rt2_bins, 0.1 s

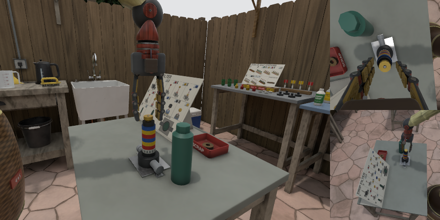R 587 -29 178, 0 0 -100, -100 -3 0, 56. Base. Camera 481 -540 338, 29 92 -27, 96 -29 2

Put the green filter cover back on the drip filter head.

0 130 125 138 128 128 151 105 128 128 128
